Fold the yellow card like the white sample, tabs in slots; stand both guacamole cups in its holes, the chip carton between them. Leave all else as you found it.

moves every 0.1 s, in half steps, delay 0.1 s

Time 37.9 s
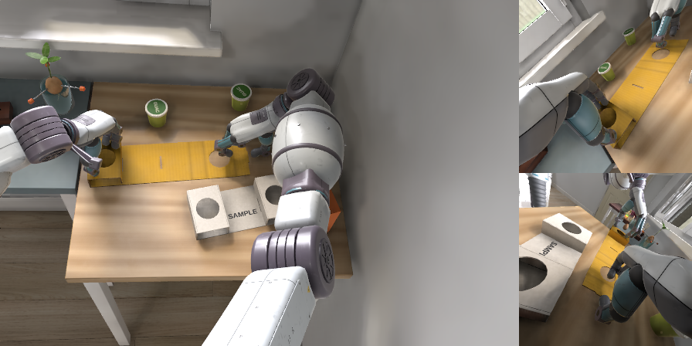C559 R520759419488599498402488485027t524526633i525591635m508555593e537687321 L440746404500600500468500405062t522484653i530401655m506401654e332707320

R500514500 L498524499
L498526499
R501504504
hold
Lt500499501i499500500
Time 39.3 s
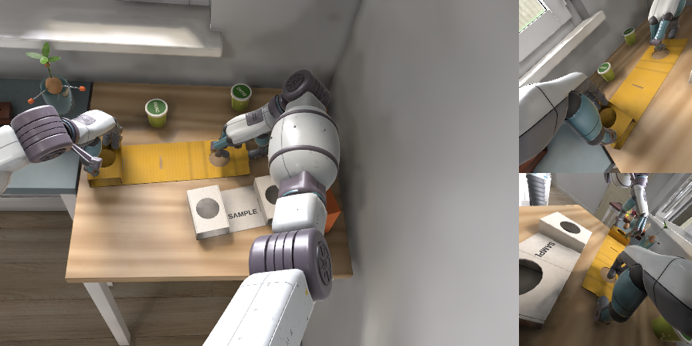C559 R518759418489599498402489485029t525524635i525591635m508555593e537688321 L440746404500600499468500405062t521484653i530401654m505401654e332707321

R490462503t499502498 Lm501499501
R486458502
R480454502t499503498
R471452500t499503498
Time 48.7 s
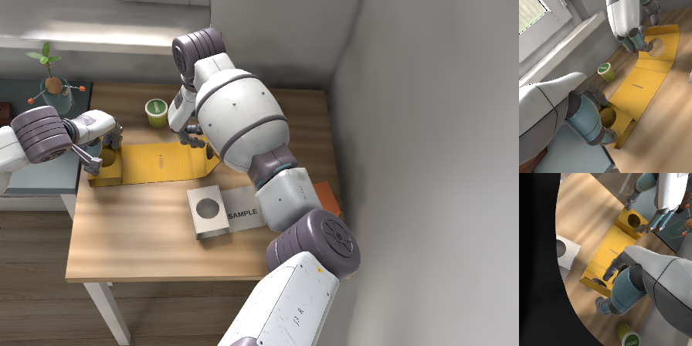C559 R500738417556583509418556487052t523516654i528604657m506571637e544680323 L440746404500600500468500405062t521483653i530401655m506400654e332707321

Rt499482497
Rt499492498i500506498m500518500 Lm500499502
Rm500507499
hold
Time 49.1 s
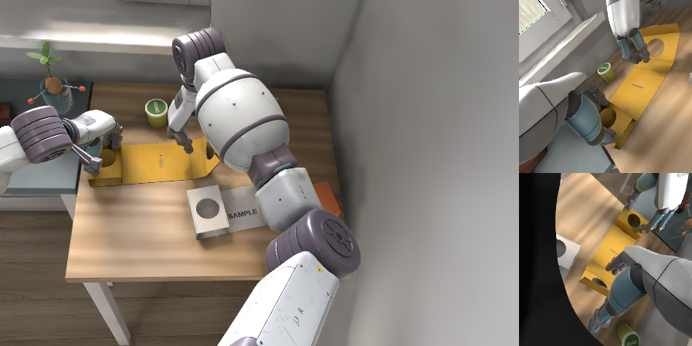C559 R500738417556583509418556487119t522487652i530626655m506628655e544680323 L440746404500600500468500405062t521483653i530401655m506400655e332707321

hold
R521474500496498516500t500503501i500497500m500496500
R541446498495498533500t500507501i500494500m500493500 Lm500498501
R551438503494500542500t500510501i500492500m500490500
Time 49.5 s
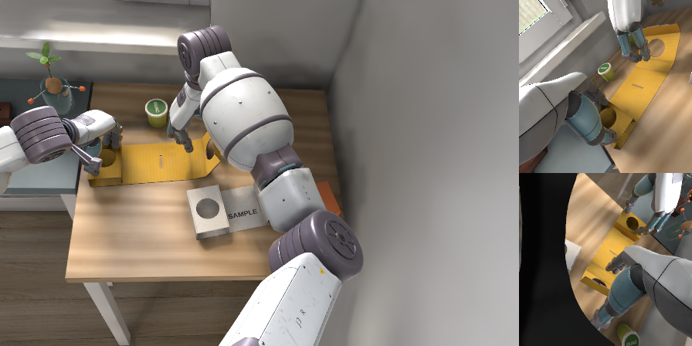C559 R502735416550586508415551486117t522488652i529624655m506628654e545680323 L440746404501600500468500405063t522484653i530400655m506401655e332707321

R541456504492500542500t500511500i500493499m500490500
R534470509491500540500t500510500i500493499m500489500 Lt500498500
R532480509493500538500t500502500i501500500m500499500
R541502511493500540500t500505500i500497500m500498500
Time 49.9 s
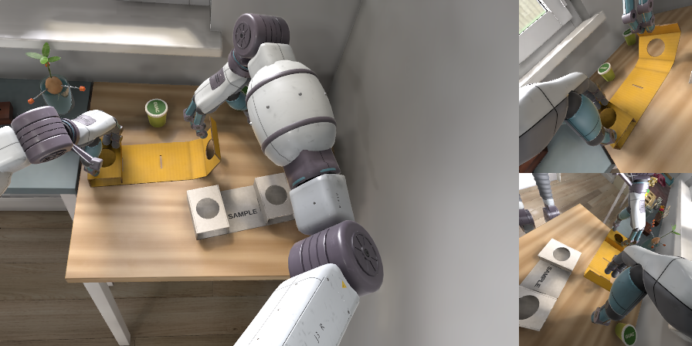C559 R509725417523597504404523484092t522502653i529614655m506615654e552678319 L440746404500600500468500405063t521483653i530400655m506400655e332707321

R552522512491500540500t500503500i500497500m500497500
R555542511491500540500t500502500i500499500m500499500
R547550511494500537500t500504500i500498500m500497500 Li500501500
R521548506496500528500t499500500i500501500m499500500
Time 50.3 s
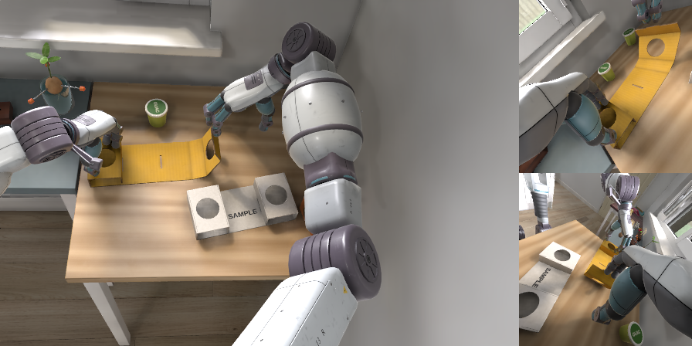C559 R518730418494600499402494484089t522504653i530613655m506614654e552679319 L440746404500600500468500405063t521483653i530400655m506400654e332707321

R492536502497500518500t500504500i500498500m500498500
R461518497498500507500t500499500i500499500
R444506494499500502500i500499500
R433502493499500502500e492522488
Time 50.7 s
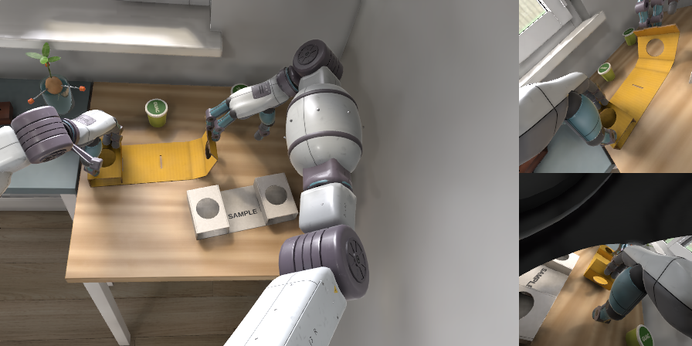C559 R515735418482598497403482484085t521506653i530611655m506612654e548682319 L440746404500600500468500405063t521484653i530401655m506401654e332707321

R435508492499500504500e490522488
R437518492499500504500i500501500 Lt500498501m499499501
R439528493499500504500
R443538492499500504500
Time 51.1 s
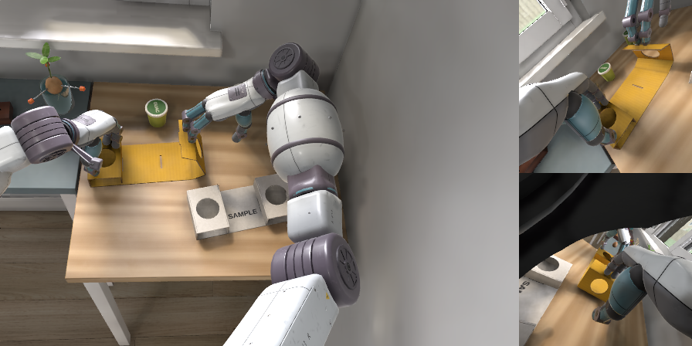C559 R501737416480598497404479484086t521505653i530612655m506612654e546686317 L440746404500600500468500405062t521483653i530401655m506400655e332707321

R448544495499500504500
R457548496497500505500 Lt500498500
R468546497498500507500t500502500i500499500m500498500 Lm500499501
R479544498498500509500t500504500i500496500m500499500
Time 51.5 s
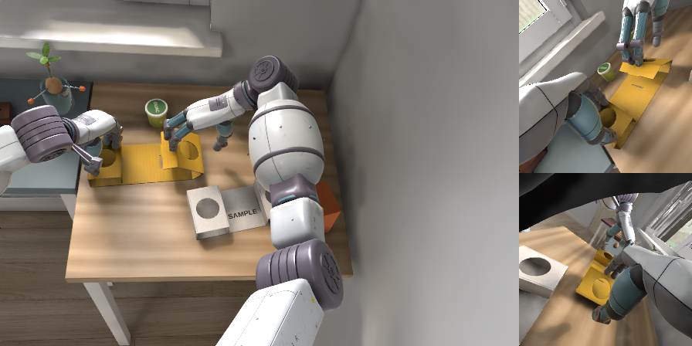C559 R491745414476597496404476484087t521505653i530612655m506612654e540691316 L440746404500600500468500405062t521483654i530401655m506400654e332707321

R487540500498500509500t500502500i500499500
R495530504498500507500t500503500i500499500m500499500
R495520504499500504500
R491510505499500504500t500504500i500497500m500498500 Lm500500501
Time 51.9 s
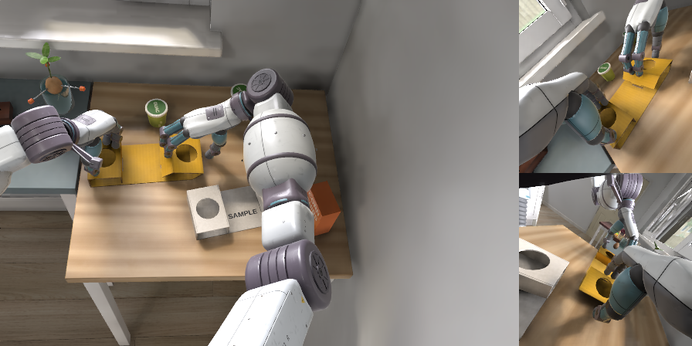C559 R489752413470595495406470484082t522508653i530610655m506611654e536693317 L440746404500600500468500405062t521483654i530401655m506400654e332707321

R489506503m500497500
R482502503501500498500t500503500i500497500 Li500499500
R480500502502500491500t500498500
R475498499502500485500
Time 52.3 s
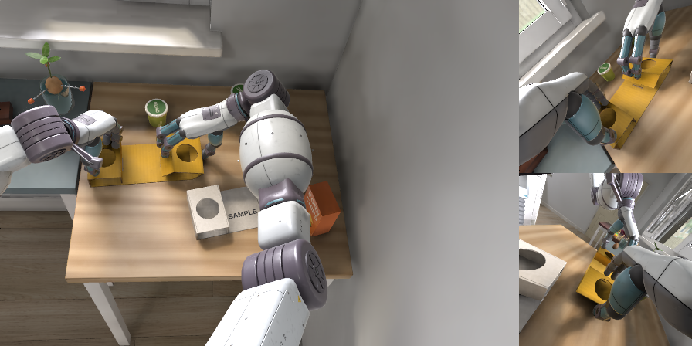C559 R486752414470595495406470484076t522511653i530607655m506608654e535694317 L440746404500600500468500405062t521483653i530401655m506401654e332707321

R470498498504502478500
R468500497506500471500 Lt500498499
R470504498505500467500
R479504500504500478500
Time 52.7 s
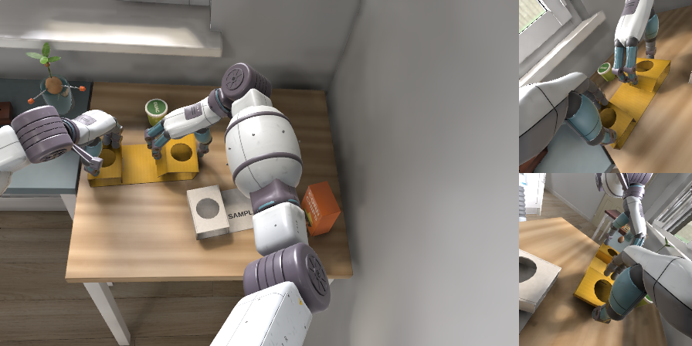C559 R481752413487599498402487484080t522506653i530607655m506608654e536695316 L440746404500600500468500405063t521484653i530401655m506401654e332707321

Lt500498500
Rt500506500i500497500m500499500
hold
Lt500497501
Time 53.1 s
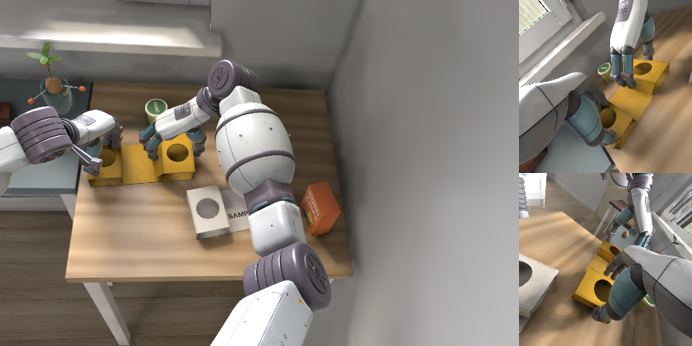C559 R480752413494600499401494484080t522507653i530606655m506607654e536695316 L440747404500600501468501405063t521484653i530401654m506401654e332707321

hold
Li500500501
Rt500504500i500499500 Li500501500
Rt499503500
R494506502500500492500e504492505
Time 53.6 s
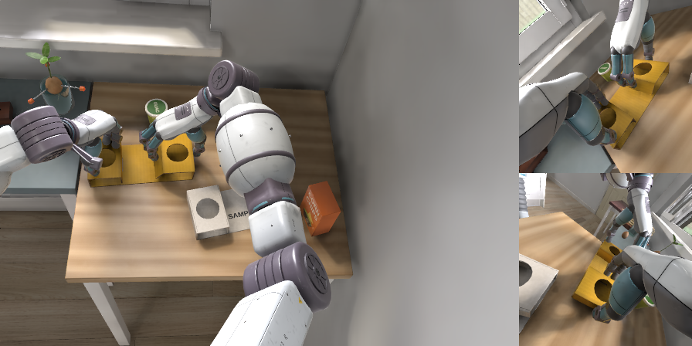C559 R480752413494600499401494484079t522507653i530606655m506607654e536695316 L440746404500600500468500405062t521484653i530401655m506401655e332707321

R488510502502500480500
R488510502503500482500t500503500 Li500499500
R494510502
hold
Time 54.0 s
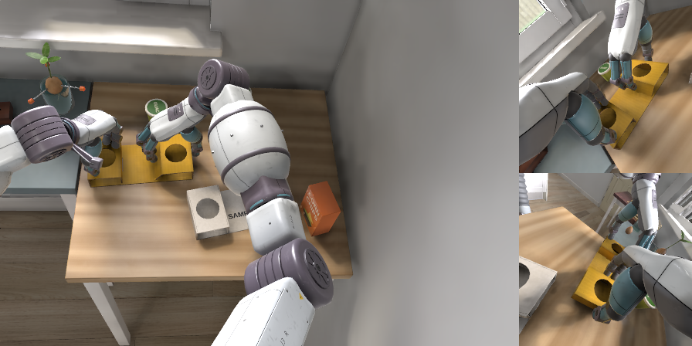C559 R478753413503600501401503484080t522506653i530606655m506607654e536694316 L440746404500600500468500405062t521484653i530401655m506401654e332707321

R501510502
hold
hold
R503508503
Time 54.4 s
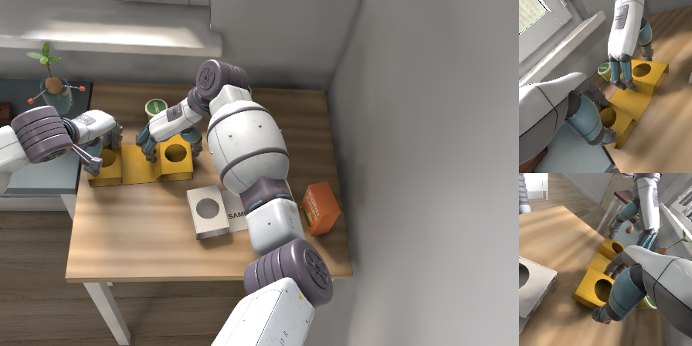C559 R478753412503600501401503484080t521506653i530606654m506607654e536694316 L440746404500600500468500405062t521483653i530401655m506400654e332707321

R506506505t501509501i500497500m500499500
R507506504t501515500i500493500m500497500
R506506505t501522500i500488500m500494500
hold
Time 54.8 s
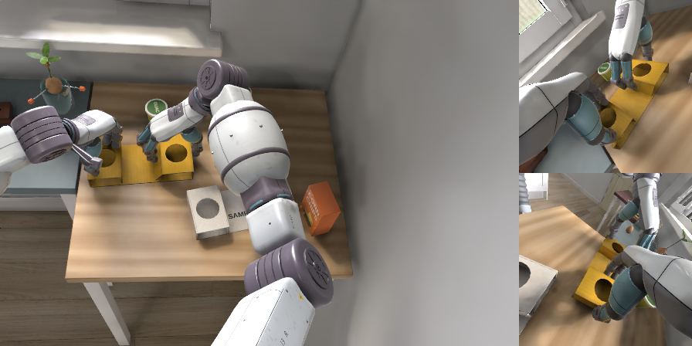C559 R479753413503600501401503484078t522508653i530606654m506607654e536694316 L440746404500600500468500405062t521483653i530401655m506400654e332707321

R503506503t501520499i500486499m500492499
hold
Rt501519498i500487499m500493499
R501508502
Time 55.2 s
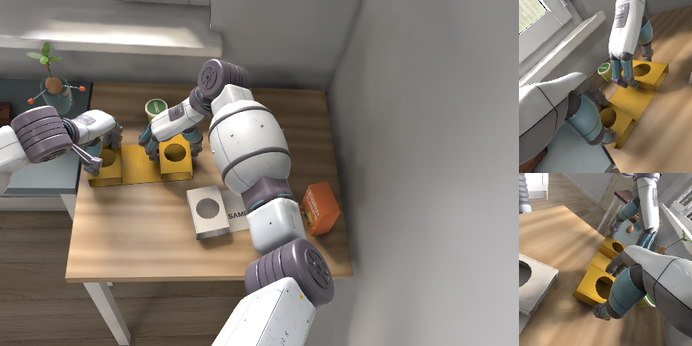C559 R479753413503600501401503484069t522513653i530602654m506603654e537693316 L440746404500600500468500405062t521483653i530401655m506400654e332707321

hold
R501510502 Lm500500501
Rt501518498i500489499
Lt499498500
Rt501516499m500495500
Rt501515500i500491500
Rt501517499i499490500
R501512504t501526497i499484499m500492499 Li500501500
Rt502527496i500483498 Lm500501501
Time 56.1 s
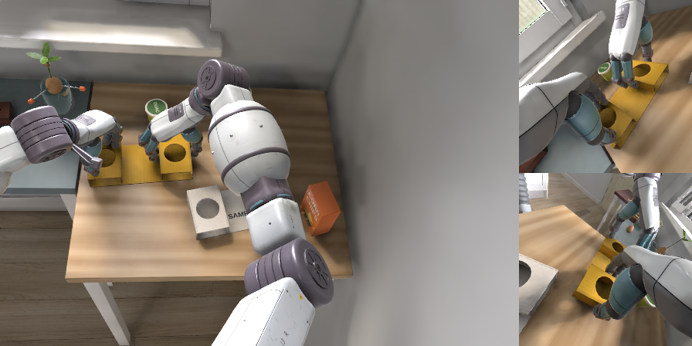C559 R479753413503600501401503484069t522512653i530602655m506602654e536694316 L440746404500600500468500405062t521483653i530401655m506400654e332707321

R501512502t502529496i500481497m500490498
R501514502
hold
R502514501498500501500 Li500499500
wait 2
R502508506t501515499i500491499m500495499
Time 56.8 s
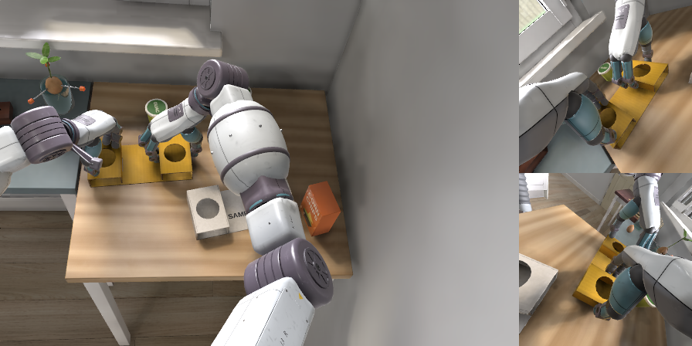C559 R479753413504600501401504484068t522513653i530601654m506602654e536693317 L440746404500600500468500405062t521483653i530401655m506400655e332707321

R500504508t500501500i500500501m500500501
R500502506t500499500i500501500m500501500
hold
Rt499500500m500501500
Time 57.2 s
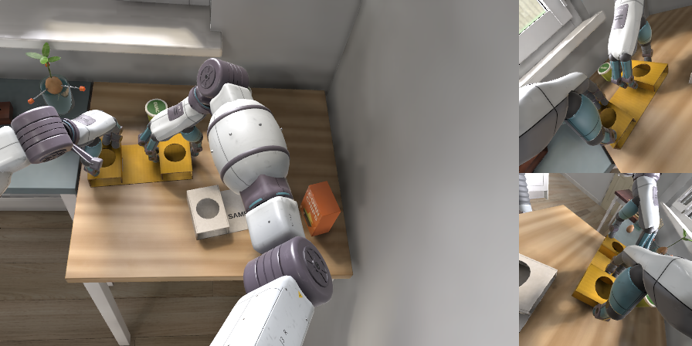C559 R479753413503600501401504484072t522511653i530603655m506603654e536693317 L440746404500600500468500405062t521483653i530401655m506401655e332707321

R501504504t499499500i500501500m500501500
Rt499496500i500505500m500505500
Rt499494500i500508500m500506500
Rt500496500i500506500
Rt500499500i500502500
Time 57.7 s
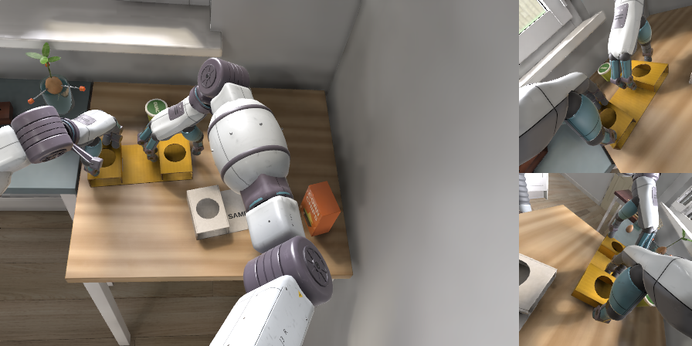C559 R479753413503600501401503484083t521506653i530610654m506609654e536693317 L440746404500600500468500405063t521484653i530401655m506401655e332707321

hold
Lt499497499
Ri500499500
R498504501
hold
Lt499496500
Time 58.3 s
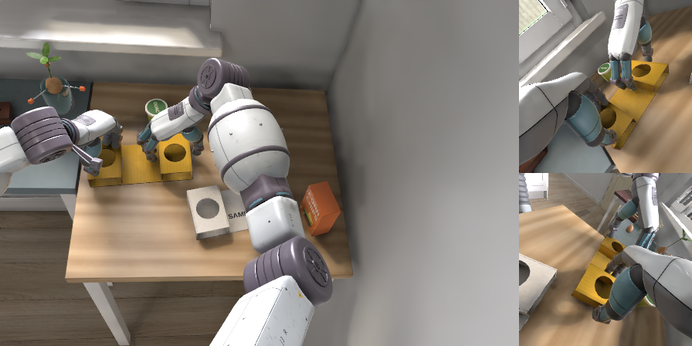C559 R479753413503600501401503484084t521506653i530610654m506610654e536693317 L440747404500600501468501405063t521484652i530401655m506401654e332707320

R501504502
Lt499496501m500500501
R500492500500502500500 L497510497t499500501i500496500m500495500
R500470500498506501500 L498484499t499503501i500494500m500492500
R501452498499512502500t500504500i500496500m500497500 L498462501t499503500i500497500m500495500
R502448491501514502500t500503500i500498500m500499500 L499448502500504500500t500503500m500499500
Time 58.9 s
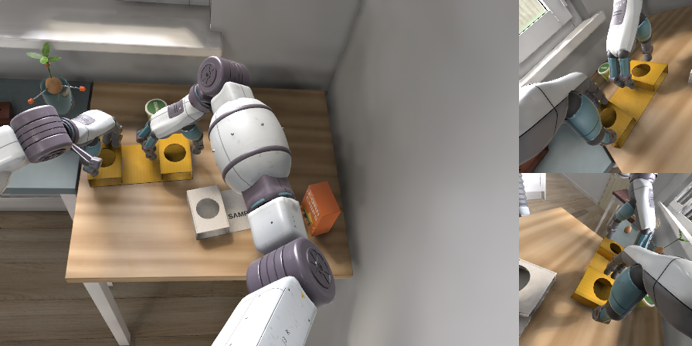C559 R479749413503600500401503487083t521506653i530610654m506610654e537694316 L440745404500600500468500405069t521485654i530396655m506395654e332707321

R498460465501518502500t500506500i500496500m500498500 L506458505500512500500i500501500m500502500
R489466434499522502500t500502500i500498500m500498500 L516472518500524500500t501501500
R482470411499526502500t500502500i500497500m500499500 L527482536498532501500
R476480399499526502500t499500500i500499500m500498500 L535488548498536501500
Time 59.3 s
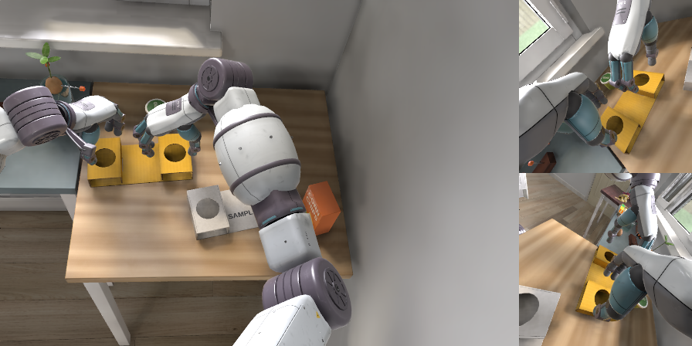C559 R478739404502600500400502501075t522511653i530606654m506607654e544696309 L442736407500600501457501410070t521487653i530397655m506396654e331703325

R470492392499526502500 L538496549499536498500
R465502391499528502500i500501500 L535502546499536498500
R461508391499530502500 L532504543499536498500
R458512387499530502500 L532502543500536500500
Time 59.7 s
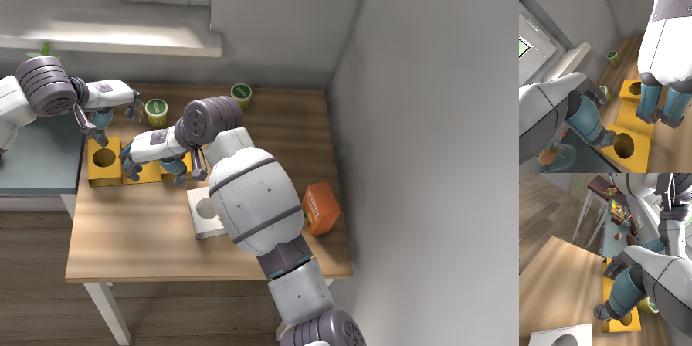C559 R471737383502600500402501520074t521511653i530605654m506606654e553705291 L449734417500600500436500424070t521487653i530397655m506396654e336698335

R456512390499530502500 L532504543500536500500
R457514392499530502500t501500500 L530504543499536498500
R456516396500528500500 L530504543499534498500
R458518402500526500500 L530502543500534500500
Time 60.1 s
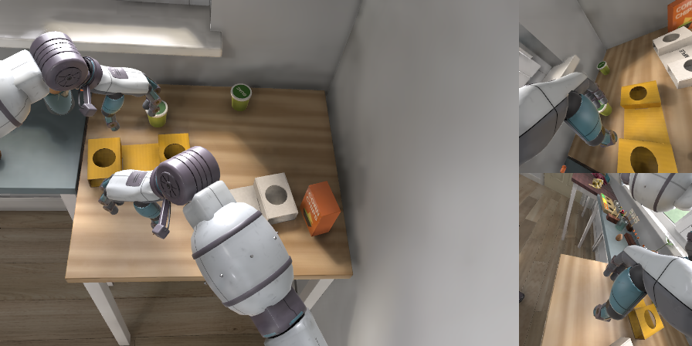C559 R463739361501600500409501541075t521511653i530605654m506606654e555712271 L456735425500600500418500443070t521487653i530397655m506396654e342694344

R458520408501524502500 L532502543500536500500
R459526412499522502500 L532504543500536500500
R458532415498522501500 L534504542499536498500
R455534420500522500500 L532504543500536500500
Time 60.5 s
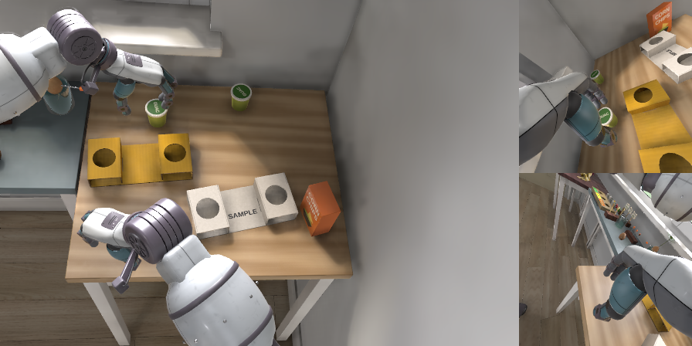C559 R454743342500600500417500556074t522511653i530605654m506606654e553719253 L462735434500600500406500465070t521487653i530397655m506396654e351690353

R465528438500516500500 L522502533500528500500
R482514468500508500500 L513502515
hold
R498502499 L500504500
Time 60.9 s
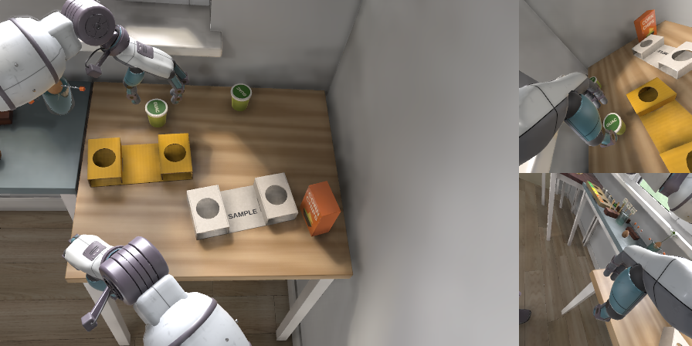C559 R448747332500600500423500564074t522511653i530605654m506606654e547723241 L467734440500600500402500481070t521487653i530397655m506396654e361687359

hold
R500502500 L498510501
L498526501t500496500i500503500m500502500
L500540500t500499500i500501500
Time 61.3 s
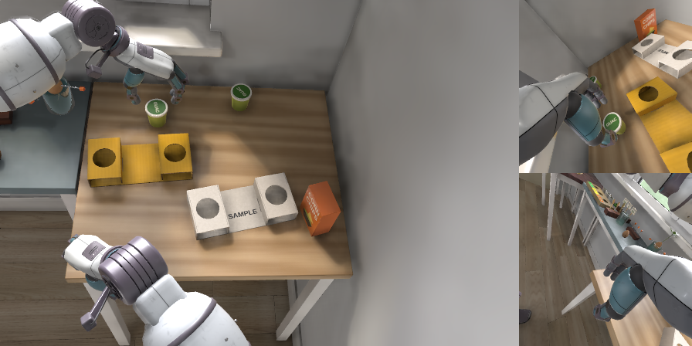C559 R448747332500600500423500564074t522511653i530605654m506606654e547723241 L466736440500600500402500480070t521487653i530397655m506397654e361687359

L501544502t500498500i500501500m500501500
L501538502t500495500i500504500m500502500
L500534500t500498500i500503500m500503500
L499528498t500495500i500506500m500506500
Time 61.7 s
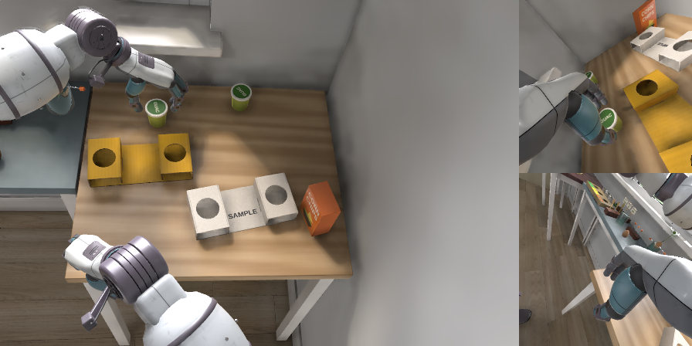C559 R448748332500600500423500564074t522511653i530605654m506606654e547723241 L466744440500600500402500480062t522483653i530400655m506399655e363689358

Lt500494500i500508500m500509500
Lt500491500i500505500m500506500
L500500500t500497500i500505500m500505500
Lt500501500i500501500m500501500
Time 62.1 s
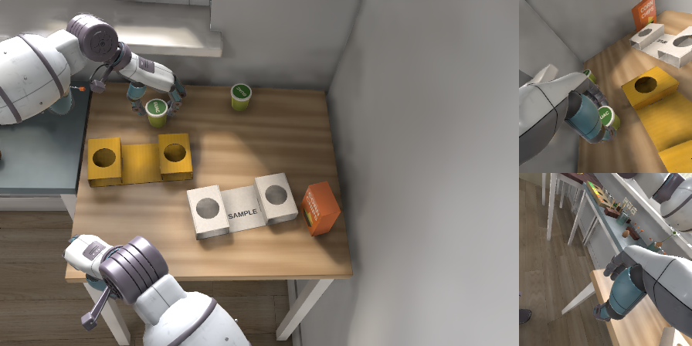C559 R448748332500600500423500564074t522511653i530605654m506606654e547723241 L466746440500600500402500480050t522477654i530407655m506407655e363690357

Lt500498499i500503499m500502499
Lt500492498i500505499m500502499
Lt500491498
Lt500491499i500506500m500504500
Lm500504499
